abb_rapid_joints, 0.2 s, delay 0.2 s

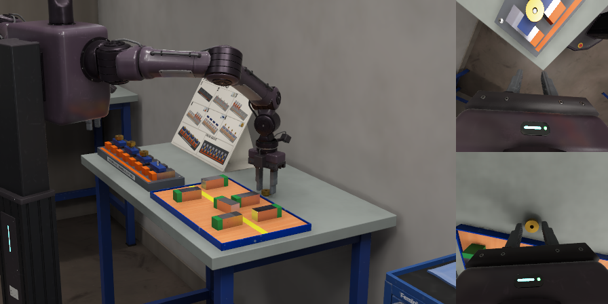R joints 95 62 -124 83 -61 6 -71, 478 -424 9, 0 0 -100, 5 -100 0, 41. L joints 111 74 -124 116 -75 -1 -122, 392 345 91, 0 0 -100, -95 -30 0, 39. Torso joints 791. Base. Camera -1132 -1803 744, 69 66 -28, 69 -72 0
T_ROB_R: MoveAbsJ [95.3,61.8,-123.8,83.3,-61.1,5.8,-70.6], vmax, fine, tool0;
T_ROB_R: g_MoveTo 40.9;
T_ROB_L: MoveAbsJ [110.6,74.2,-123.7,116.0,-75.0,-1.2,-122.5], vmax, fine, tool0;
T_ROB_L: g_MoveTo 38.9;
Set_torso [790.7];
Set_base [0.0,0.0,0.0];

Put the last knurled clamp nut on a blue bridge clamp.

T_ROB_R: MoveAbsJ [94.3,61.5,-123.9,82.8,-60.0,5.7,-70.6], vmax, fine, tool0;
Set_base [-0.1,0.2,0.0];
